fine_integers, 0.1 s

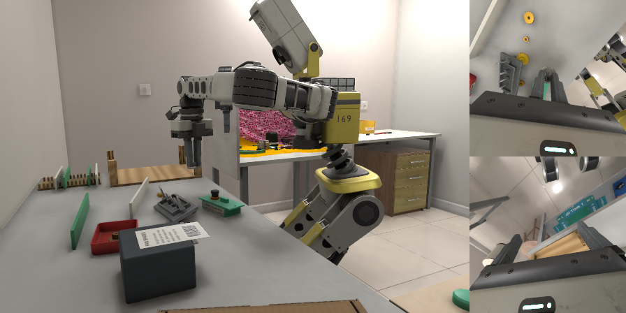R 310 -172 915, 0 0 -100, 0 100 0, 110. L 401 209 853, 0 0 -100, -78 -63 -1, 13. Base. Camera 284 1124 1022, 0 -99 -17, -100 1 -2
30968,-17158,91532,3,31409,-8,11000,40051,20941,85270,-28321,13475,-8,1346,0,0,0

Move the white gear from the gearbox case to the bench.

30952,-17133,91509,2,31413,-3,11000,39943,19448,85270,-28363,13503,-62,703,5,5,2
